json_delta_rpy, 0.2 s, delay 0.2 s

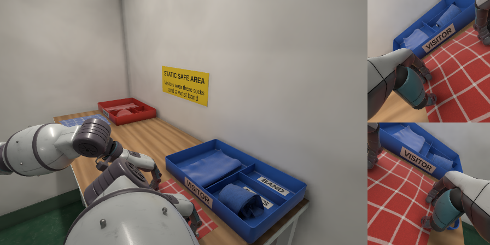R 475 -98 21, 1 1 -100, 100 -7 1, 38, tips 21 29 153, 30 87 154, 6 87 154. L 487 104 21, 3 0 -100, -100 8 -3, 38, tips 21 -29 153, 30 -87 155, 6 -88 154. Base. Camera 283 -411 477, 54 76 -36, 82 -58 1

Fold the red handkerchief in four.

{"right": {"position": {"x": -0.3, "y": 0.2, "z": 0.8}}, "left": {"position": {"x": 0.9, "y": 0.2, "z": 0.7}, "grip": 0.33}}
